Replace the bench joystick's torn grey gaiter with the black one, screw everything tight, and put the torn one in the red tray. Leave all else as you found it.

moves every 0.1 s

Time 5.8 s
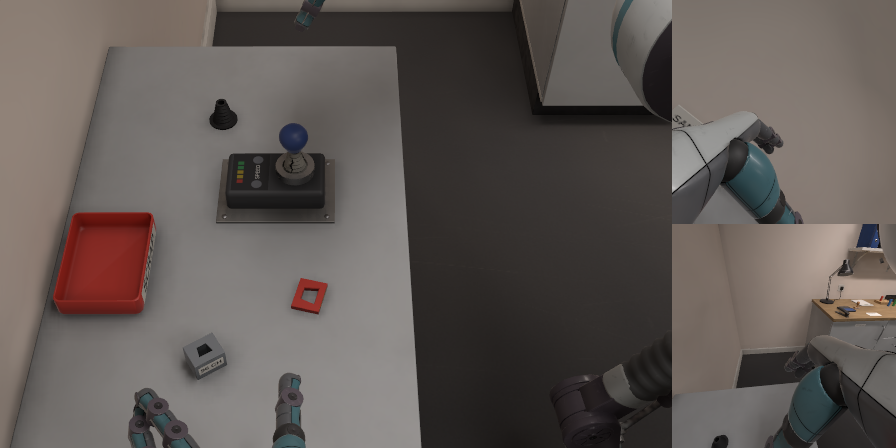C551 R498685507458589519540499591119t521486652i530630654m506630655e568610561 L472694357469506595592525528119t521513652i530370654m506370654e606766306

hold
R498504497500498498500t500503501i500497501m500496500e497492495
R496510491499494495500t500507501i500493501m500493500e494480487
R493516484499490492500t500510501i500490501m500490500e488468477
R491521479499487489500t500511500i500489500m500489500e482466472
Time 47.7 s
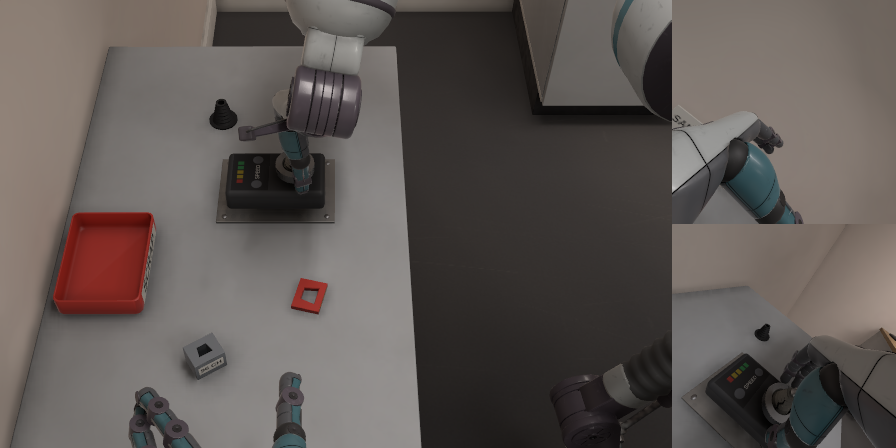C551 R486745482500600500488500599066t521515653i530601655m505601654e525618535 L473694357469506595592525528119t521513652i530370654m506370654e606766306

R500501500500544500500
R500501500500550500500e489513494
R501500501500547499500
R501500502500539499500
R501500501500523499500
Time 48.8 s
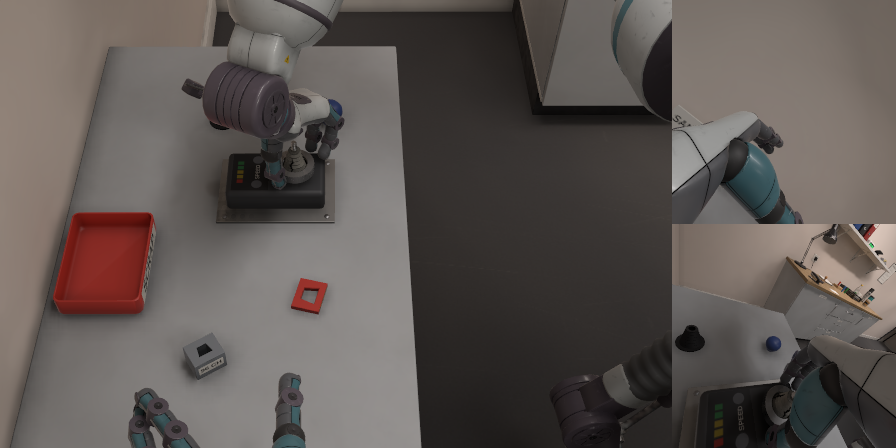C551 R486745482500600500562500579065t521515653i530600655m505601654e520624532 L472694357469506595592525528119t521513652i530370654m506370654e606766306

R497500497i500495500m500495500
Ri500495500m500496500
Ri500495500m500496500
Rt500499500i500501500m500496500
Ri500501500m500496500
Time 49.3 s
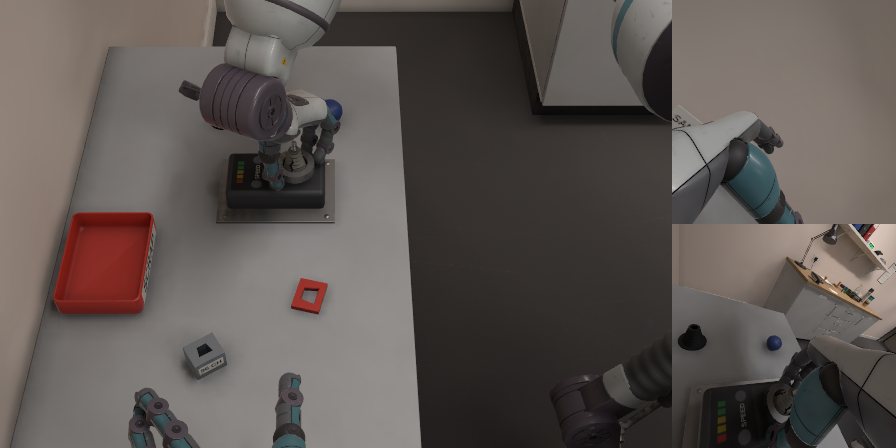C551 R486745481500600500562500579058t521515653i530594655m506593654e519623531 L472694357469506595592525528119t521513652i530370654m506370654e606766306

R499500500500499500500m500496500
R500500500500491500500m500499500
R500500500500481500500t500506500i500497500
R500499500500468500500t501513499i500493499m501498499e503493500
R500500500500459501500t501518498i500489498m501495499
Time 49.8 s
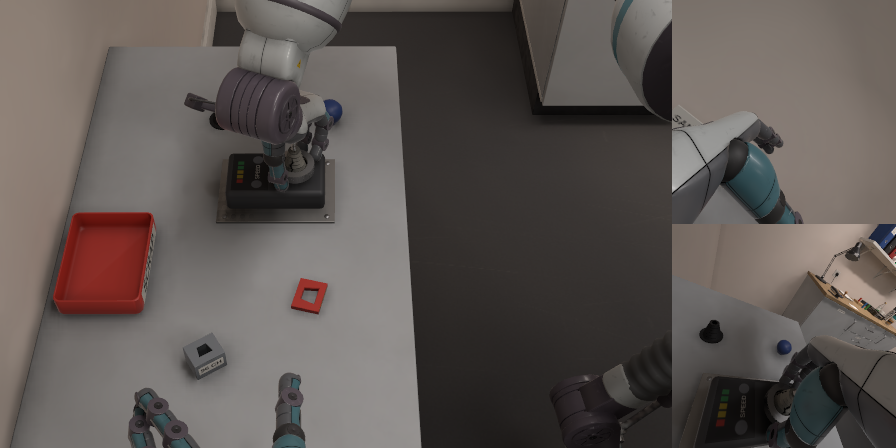C551 R485745482501600500539500592053t522519653i530594655m506591654e520622531 L472694357469506595592525528119t521513652i530370654m506370654e606766306

R500500500500452501500t501516498i500489498e512493511
R500499500500448501500t501517498i499487498m500492499
R500499500500447501500
R500499499500447501500
R501499499499447501500i500488498
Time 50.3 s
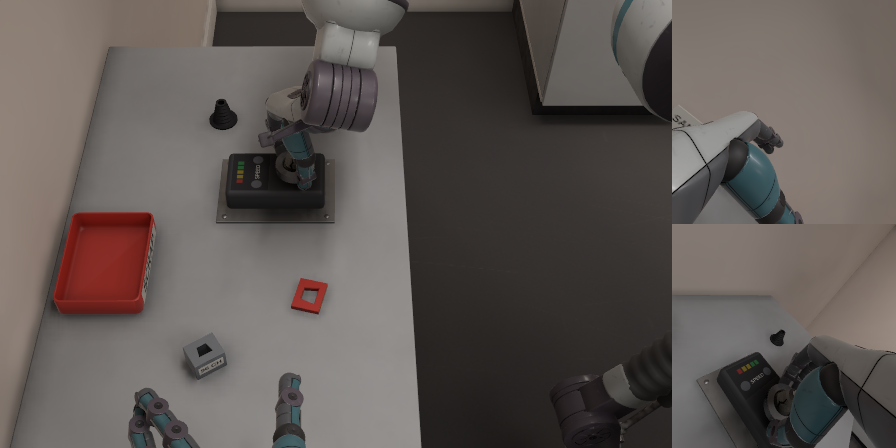C551 R485745482501600501452500588049t522521653i530592654m505590654e529617539 L472694357469506595592525528119t521513652i530370654m506370654e606766306

R501499500499447501500
R501499500499449501500
R501499500499451501500
R501499500498453501500
R501498500498454500500e545497524
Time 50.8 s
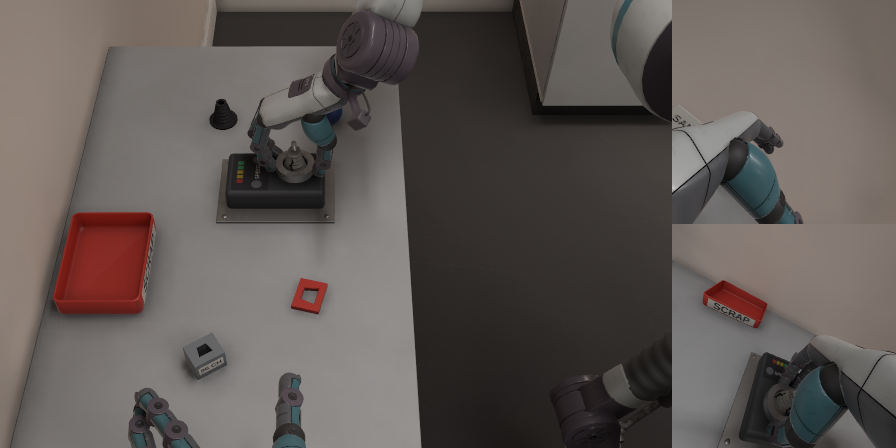C551 R485745483500600501401500516049t522521653i530592654m505590655e553617557 L472694357469506595592525528119t521513652i530370654m506370654e606766306

R502499501499460500500e536501519
R501499501499470500500e526505515
R501499500498482500500
hold
hold
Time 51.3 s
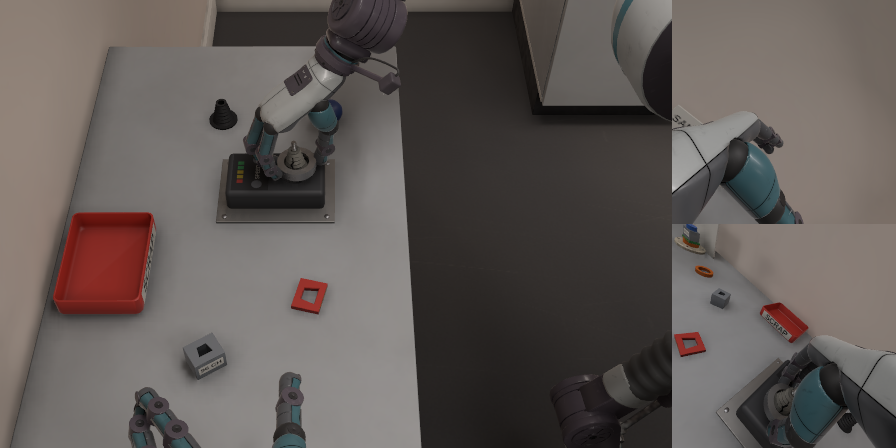C551 R485744483500600500405500470049t522521653i530592655m505590655e564617562 L472694357469506595592525528119t521513652i530370654m506370654e606766306

R500501500500500500500
hold
R500500500
hold
hold
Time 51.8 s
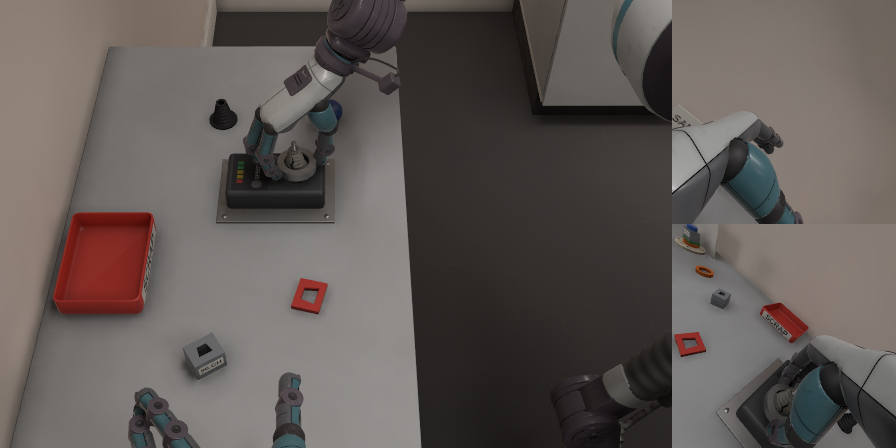C551 R485744483500600500405500470048t522522653i530591654m505589655e564617562 L472694357469506595592525528119t521513652i530370654m506370654e606766306

hold
Rt500516497
hold
hold
R500497500e505503503 L500503509498501499500t500497501i500503501m500503500
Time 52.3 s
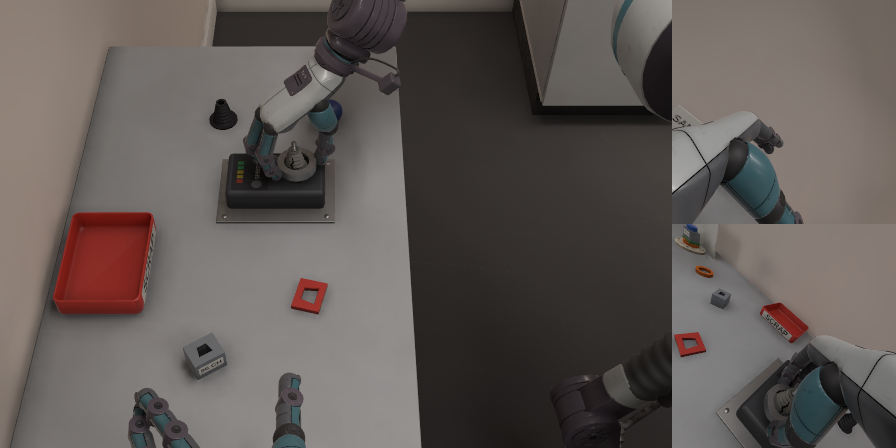C551 R485744483500600500405500470049t522521653i530591654m505589655e564617562 L472694357469506595592525528119t521513652i530370654m506370654e606766306

R500493500e508503504 L500506520496503499500t500494501i500506501m500507500
R500486500500501500500e510497503 L501508532495504498500t500491501i500509501m500510500
R499478500500503500500 L501509540493505498500t500490500i500510500m500511500
R499469500500504500500 L501513546491507497500t500489500i500510500m500511500
R500463503500505500500 L501514549491508497500t500489500i500510500m500511500
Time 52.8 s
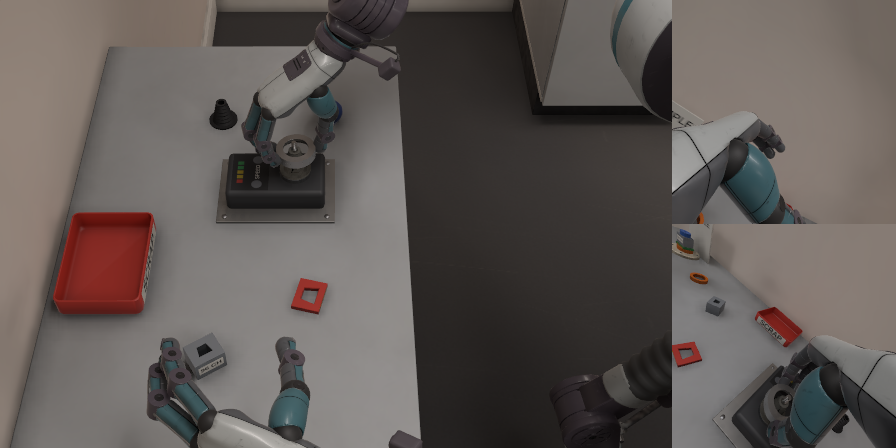C551 R485735483500600500404500474049t521520653i530591654m505589655e569612562 L473699374477517596595525518097t522501653i530384655m506383654e601766308

R501465516500506500500 L501514551491507497500t500489500i500511500m500511500
R504474532500508499500 L502514553490507497500t500489500i500511500m500511500e478499513
R505486545500508499500 L502513554490507496500t500489500i500511500m500511500e475498515
R505496551500507500500 L501514554490508496500t500499500i500499500m500501500e474497515
R504501552500506500500 L500515553490508497500t500491500i500505500m500503500
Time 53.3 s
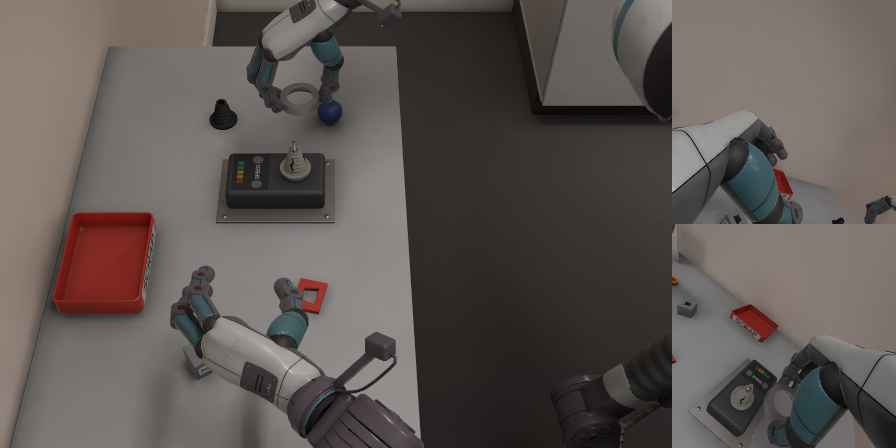C551 R487724500500600500401500486049t521520653i530591654m505589655e582595557 L475707402492534594598521501067t522486653i530398655m506399654e590765315

R504501552500507500500 L500515553490507497500t500501500i500502500
R505501552501507499500 L501516553490507496500t500497500m500505500
R505501552501507499500 L502515553490507497500t500499500i500501500m500501500
R505501550501506500500 L501514553490507497500t501484498i500510499m500505499e467489511
R505501547500506500500 L501515553490507497500t500499500i500502500m500501500e462482501
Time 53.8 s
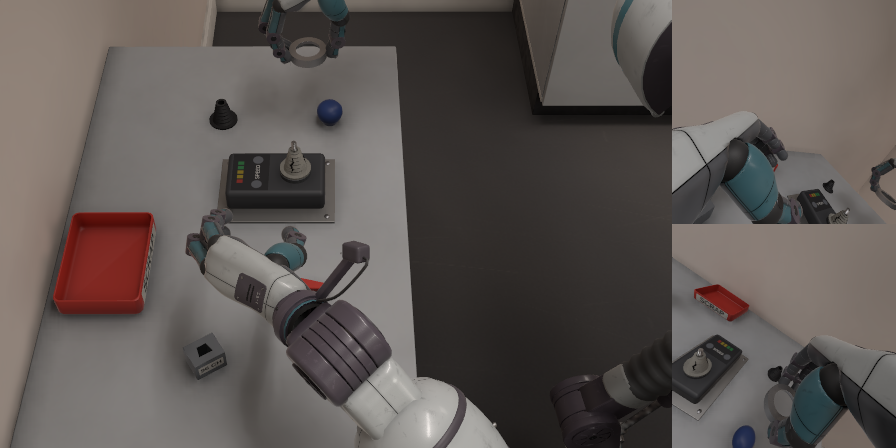C551 R489724525500600500400500497049t521520653i530591654m505589655e592590556 L476715427504548588598515487062t522483653i530401655m506401655e575762324

R504501541500505500500 L502515552490507497500t500499500i500502500m500501500e458475495
R503500534501505500500 L502517551490507497500t499506501i500497500e456471495
R502500525501504500500 L502518549491507497500e459473502
R502500518 L503517546492507497500e467481515
R501501509 L504516539493506497500
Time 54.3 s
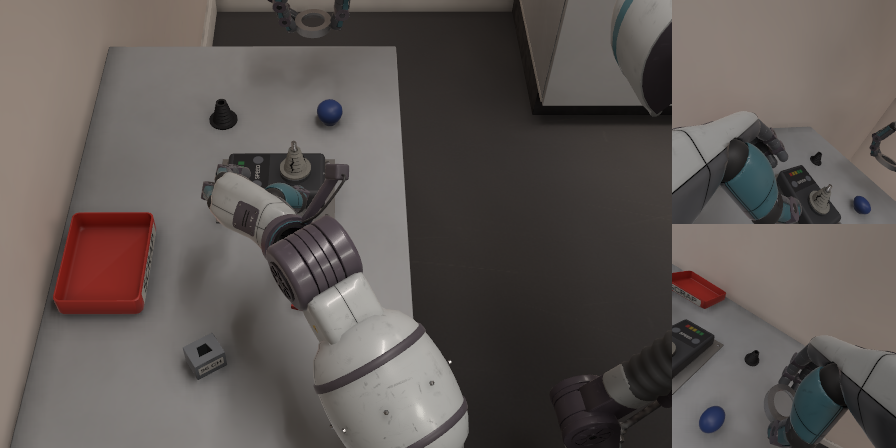C551 R491724544500600500400500505049t521520653i530591654m505589655e594587554 L479725455520563575595505471058t521481653i530403655m506402654e554750325

R500500504 L504514532493505498500
L504512523495503498500
R500499499 L503509516497502499500
L502506508
hold
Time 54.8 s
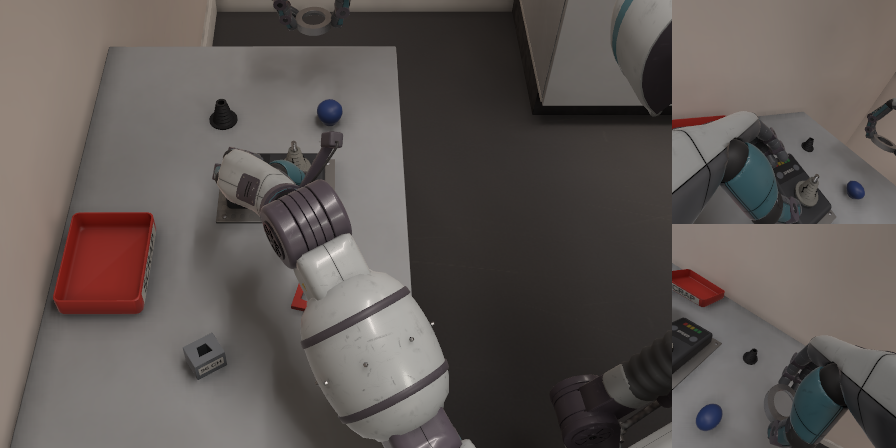C551 R491724544500600500400500505049t521520653i530591654m505589655e594587554 L481732467526568569594500465058t521481653i530403654m506402654e549748334

hold
hold
L502503506t500495500i500503500m500503500
L504507513t500492500i500507500m500507500
L507511521t500489500i500510500m500510500
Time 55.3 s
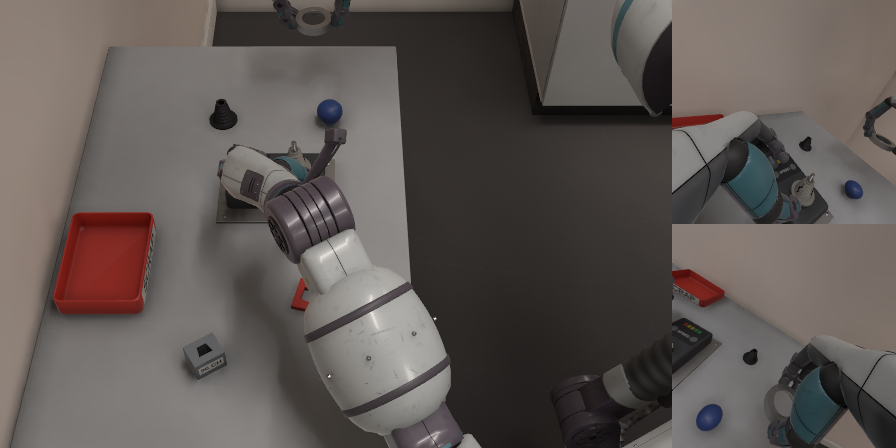C551 R491724544500600500400500505049t521520653i530591654m505589655e594587554 L482733470525568569594500465048t521476654i530408655m506407654e550749335

L508513525t500495500i500505500m500506500
L508513525t500496500i500505500m500505500
L507511522t500498499i500502500m500501500
L506508517t501487497i500509498m500504499
L504506511t500499500i500501500m500502500
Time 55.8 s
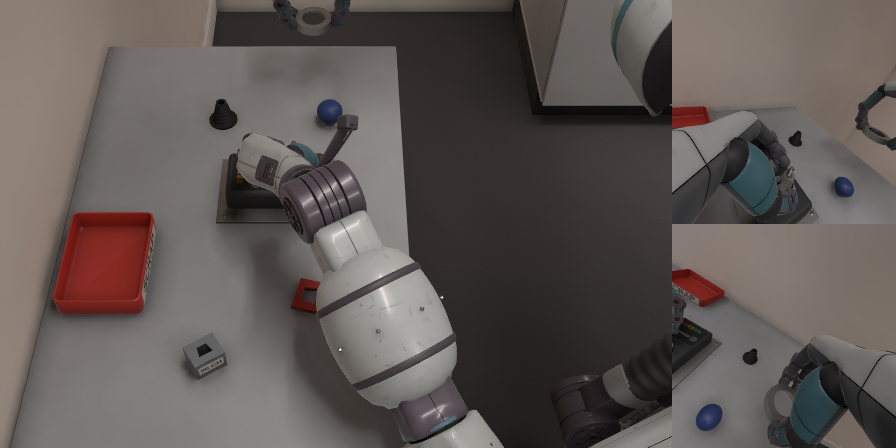C551 R491724544500600500400500505049t521520653i530591654m505589655e594587554 L485738481526568569594500465034t522468653i530415654m506413654e552752344

L502503505t500494499i500504499m500503499
L501501502t499505501i500497501m500500501
hold
hold
Lt500498501i500502501m500503500
Lt500496500i500504500m500506499
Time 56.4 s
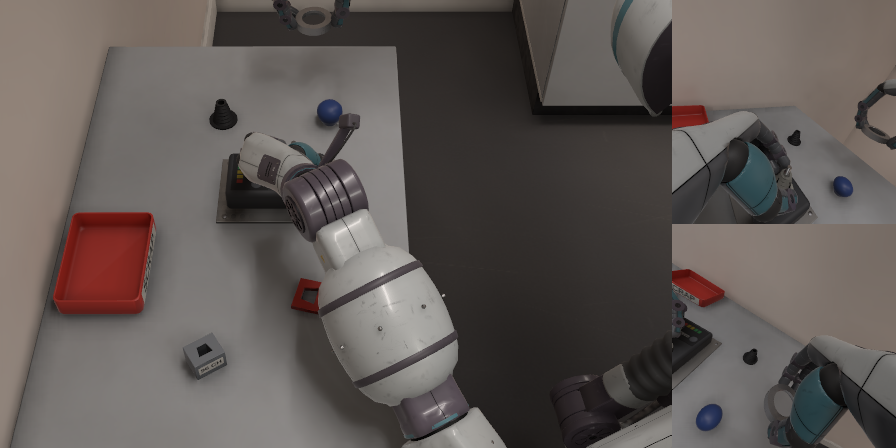C551 R491724544500600500400500505049t521520653i530591654m505589655e594587554 L486739482525568569594500465033t521468653i530415654m506414655e552753345

Lt500495500i500505500m500506500
Lt500495500i500506500m500505500
Li500505500m500504500
Lt500497500i500506500m500499500
Lt500496500i500506500
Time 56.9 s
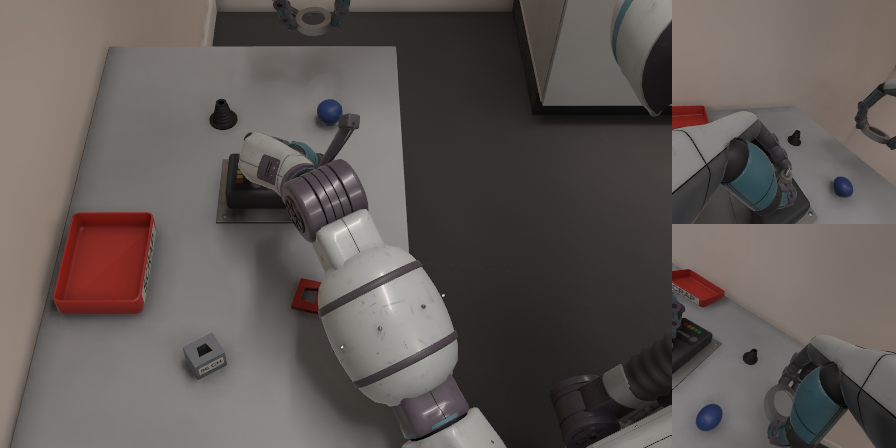C551 R491724544500600500400500505049t521520653i530591654m505589655e594587554 L486739482525568569594500465020t521462653i530423655m506420655e552752345

Lt500499500i500501500m500502500
Lt500496498i500503498m500504499
Lt500496498
L500499501m500502499
L500495500t500495499i500504499
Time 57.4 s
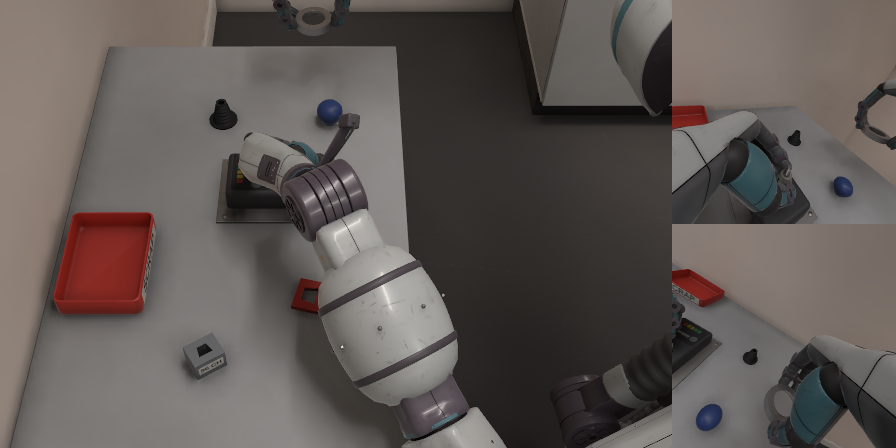C551 R491724544500600500400500505049t521520653i530591654m505589655e594587554 L486739482525568569594500465018t521461653i530424654m506421655e552752345

L500489500t501494499m500502499
L500482500500499500500e492493501
Rt502518497i499489498m501493497 L500473500500497500500
L500464500500496500500
L493464495500495500500
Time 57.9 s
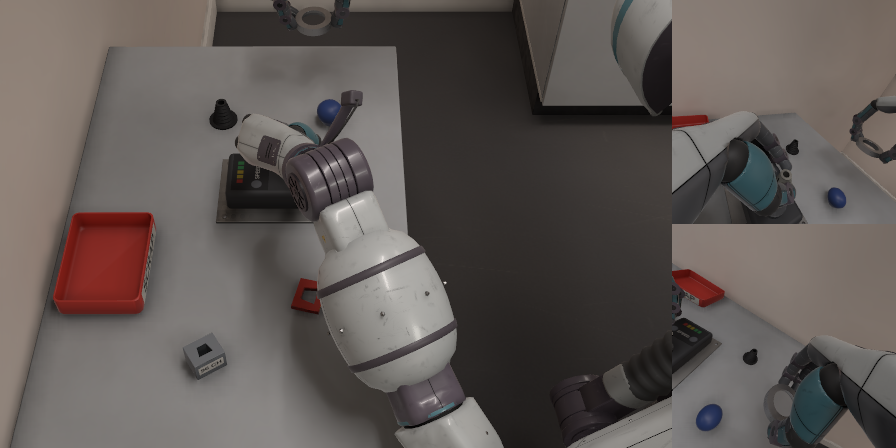C551 R491724544500600500400500505049t522520653i530591654m506589654e594587554 L486728482523568570595500469018t522461653i530424654m506421654e548749347

L479472488500494500500i500505499
L466483481500493500500t500493498m500503499
L458495477500493500500t500495499i500504499m500502500e489489491
L455503475500494500500
L455505474500494500500
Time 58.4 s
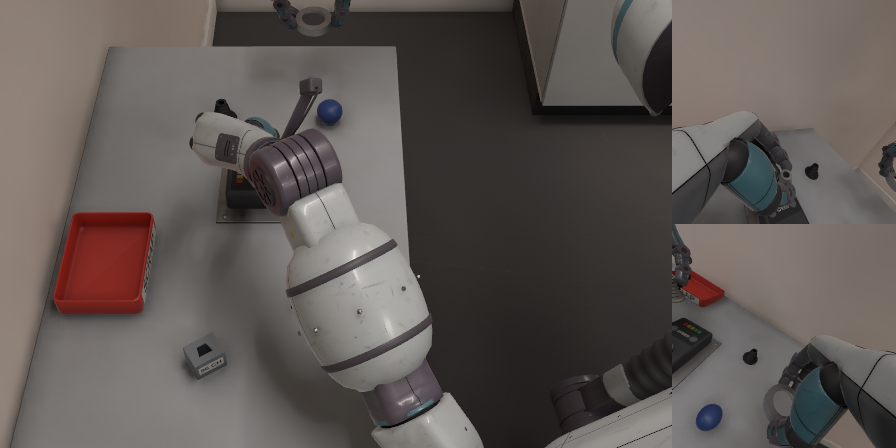C551 R491724544500600500400500505049t522520653i530591654m506589654e594587554 L468721473515568572598500479018t521461653i530425655m506421655e542744345

L456505474500494500500m500502499
L456505475500493500500
L455505475500493501500
L456506476501493501500t501493498m500502499e492491494
L456507475501493500500t501492498i499504499m500503499
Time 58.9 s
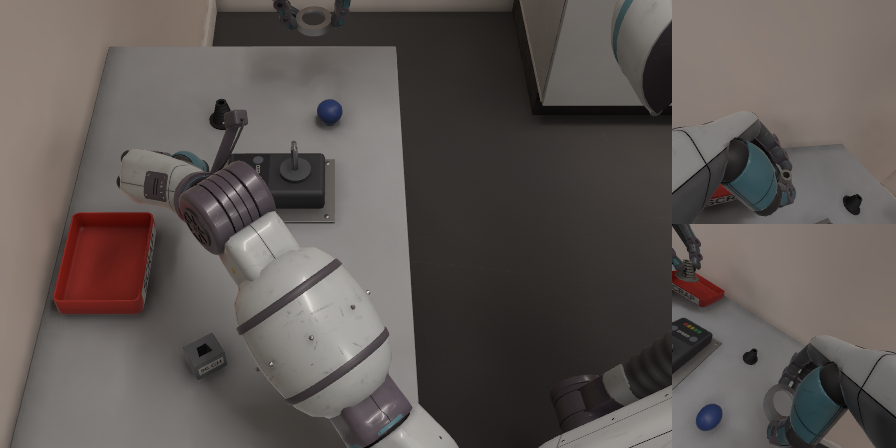C551 R492724544500600500400500505049t522520653i530591654m506589654e594587554 L445723460508567574600500490018t521461653i530425654m506421654e539740342

L456509475500493500500t501491498i499505498
Rt500518497 L459515477500493501500t501492498
L463520480500493501500i500506498
L471524484500493501500t501492498
L481525489500494501500
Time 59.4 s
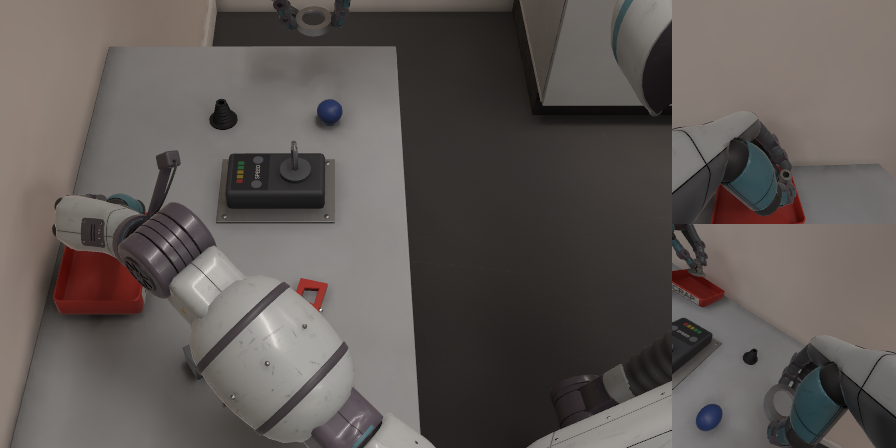C551 R491724544500600500400500505049t522520653i530591654m506589654e594587554 L424731449499567574600500501017t522461653i530425654m506421654e536737342

L490525494500495500500
L497521498500496500500
L500514500t500495499i500504499
hold
L500501500
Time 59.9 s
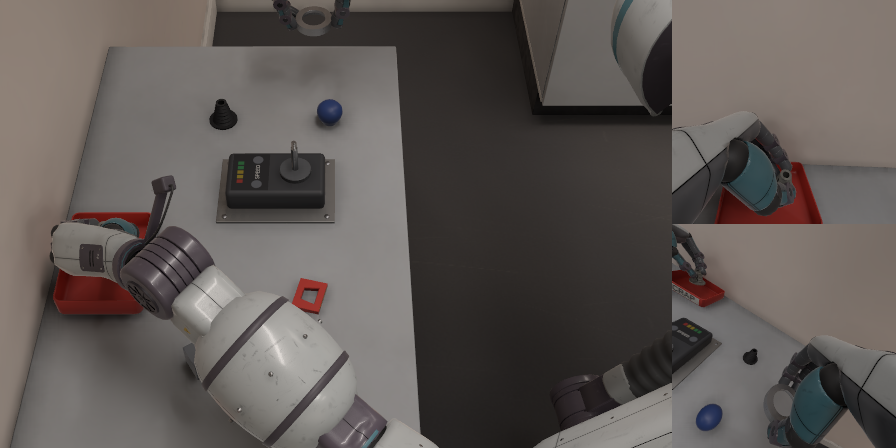C551 R491724544500600500400500505049t522520653i530591654m506589654e594587554 L421740448495567574600500507017t521461653i530425654m506422654e539740343

hold
hold
L500508500e501501498
L500516500e503503498
L500521500e505506500
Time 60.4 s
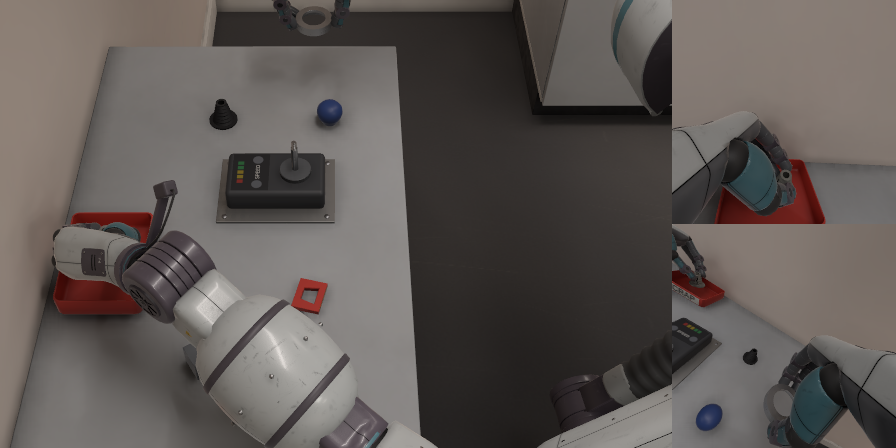C551 R492724544500600500400500505049t522520653i530591654m506589654e594587554 L421744448495567574600500507017t521461653i530425654m506422654e540741343

L500519501e506506501
L501516501
L500511500
L500508500
L500505500
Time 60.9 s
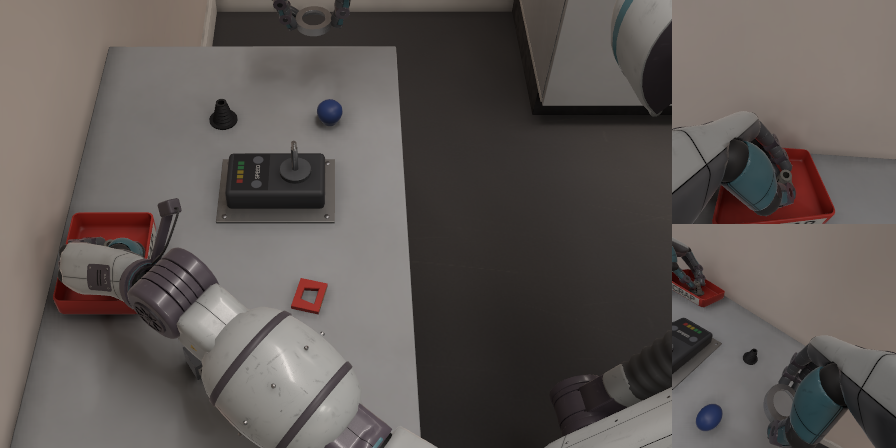C551 R491724544500600500400500505049t522520653i530591654m506589654e594587554 L421751448495567574600500507017t521461653i530425654m506422654e542743343

L500503500
hold
Lt500493498
Lt500492498i500505499
Lt500493498i500504499
Lt500498500i500501500m500501500
L500502500t500501500i500499500m500499500
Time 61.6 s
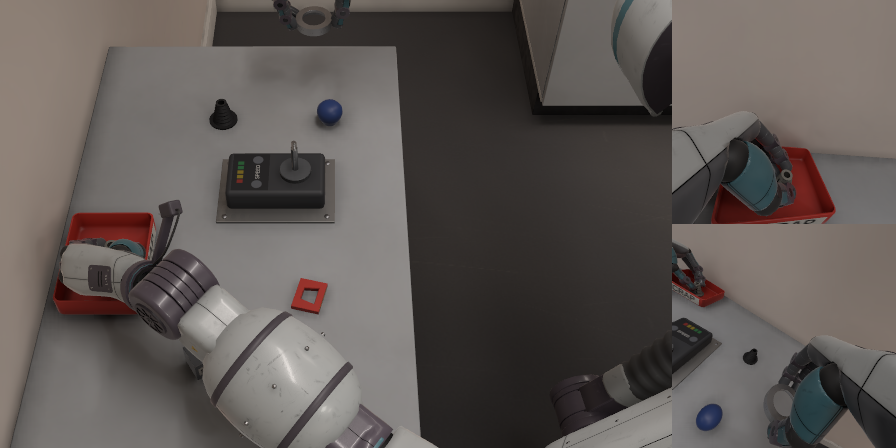C551 R492724544500600500400500505049t522520653i530591654m506589654e594587554 L421752448495567574600500507019t522462653i530424655m506421654e542743343

hold
Lt500501500i500499500m500499500
L500500500t500501500i500499500m500498500
L500496499t500503500i500497500m500496500
L500488499500501500500t499508500i500491500m500492500
L500480498500503500500t499510500i500488500m500491500
L500471499501505500500t500511500i500487500m500490500
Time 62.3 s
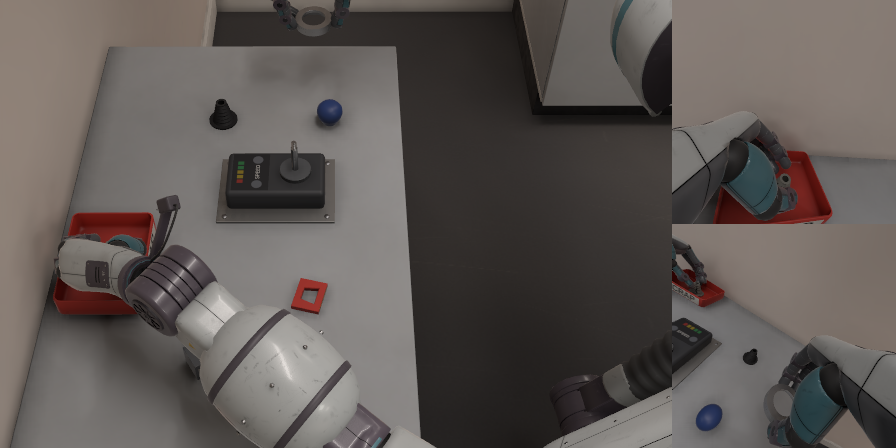C551 R491724544500600500400500505049t522520653i530591654m506589654e594587554 L421749448496567574600500506030t521468653i530418655m506415654e541742342

L502467503501507500500t500509500i500490500m500492500
L508472518501509500500e486484501
L514481534500510500500
L518491544500510499500
L518496546501510499500e492494520
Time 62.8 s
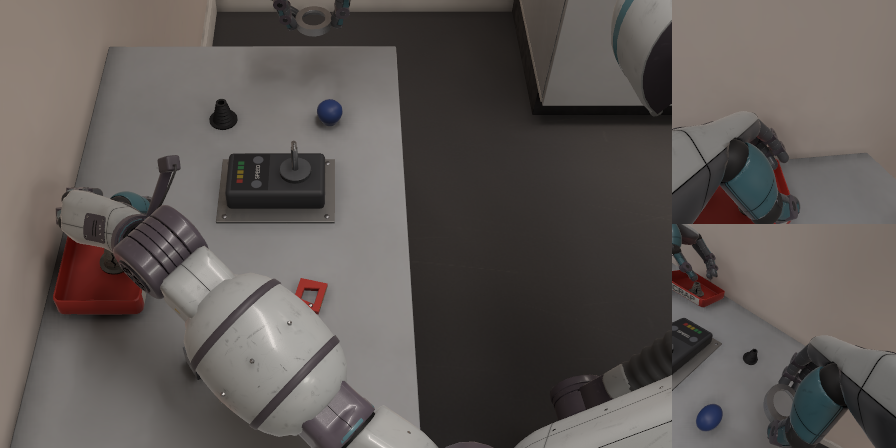C551 R491724544500600500400500505049t522520653i530591654m506589654e594587554 L427735459508566574599500490052t521478653i530406655m506406654e535735346

L518499546501509500500e487486509
L518500544501508500500e481475499
L518499544501508500500e477467497
L518500544501509500500e476464500
L518502545501509500500e476463505
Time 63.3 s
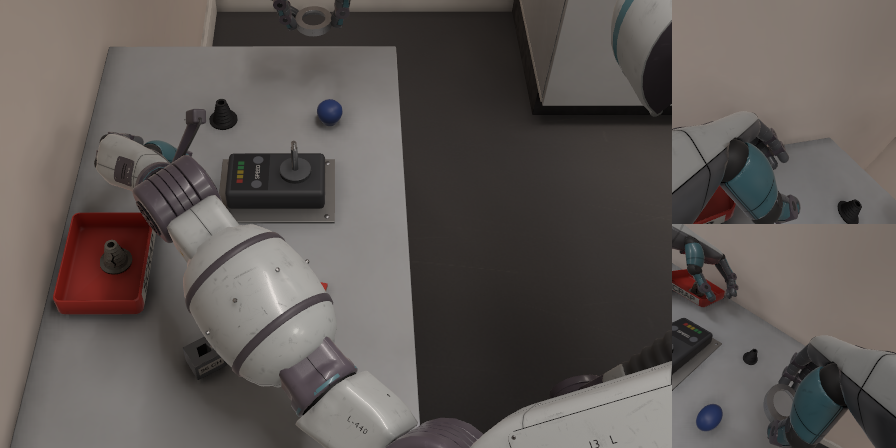C551 R491724544500600500400500505049t522520653i530591654m506589654e594587554 L436735480518566573597500476052t521478653i530406655m506405654e525723348

L518503545501508500500e478462511
L517505543501508500500e481466517
L515507539501508500500e485471521
L513512532501508500500e490480521
L509514524501507500500e495487519
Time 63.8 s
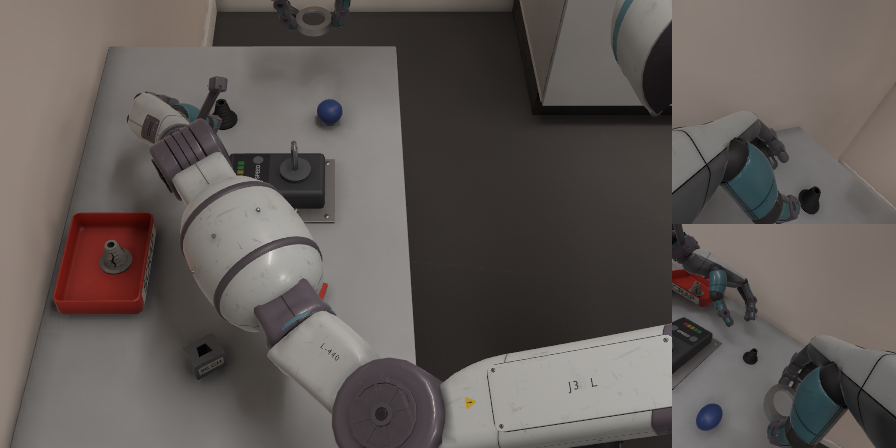C551 R492724544500600500400500505049t522520653i530591654m506589654e594587554 L446739502530565570592500461052t521478653i530406655m506405654e516707357

L506516514e497494514
L503513507500503500500e500498509
L501508502e500500504
Le500500502
hold
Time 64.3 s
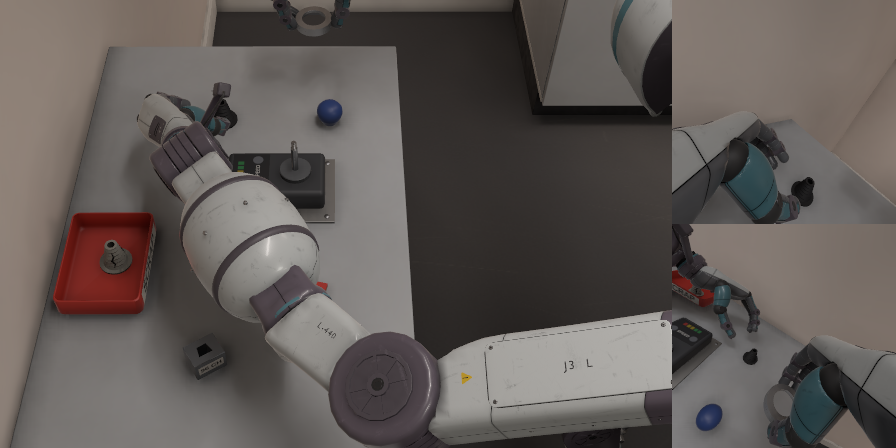C551 R491724544500600500400500505049t522520653i530591654m506589654e594587554 L449745508534564568589500455052t521478653i530406655m506405654e516705362

hold
L502503507t500496500i500502500m500502500e497494504
L504505514t500493500i500505500m500505500e496489510
L507508522i500505500e499493517
Rt499518497m501494499 L509511525t500495500i500506500m500505500e502500522
